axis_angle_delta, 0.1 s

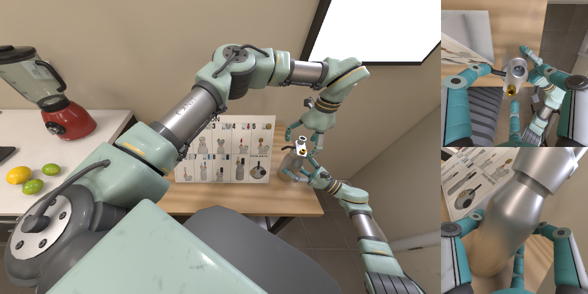R 593 -11 898, 19 98 1, 98 -19 -1, 65, tips 0 -61 146, 19 23 143, -20 23 142. L 574 -10 1036, 0 0 -100, 89 -46 0, 91, tips 0 54 147, 46 -27 147, -46 -27 146. Base. Head 33 47. Camera 94 42 1424, 57 37 -73, 54 -84 0

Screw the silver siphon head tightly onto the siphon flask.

right position: 0.0 0.0 -0.1; rotation: -0.37 -0.92 -0.13 0.1; gripper: 5.0; thumb: 0.0 3.2 -0.3; index: -1.2 -1.9 -0.8; middle: 1.0 -2.1 -0.7
left position: 0.0 0.0 -0.1; rotation: 0.00 0.00 1.00 40.0; gripper: 9.2; thumb: 0.0 0.1 0.0; index: 0.0 0.0 0.0; middle: 0.0 0.0 0.0
base: 0.0 0.0 0.0
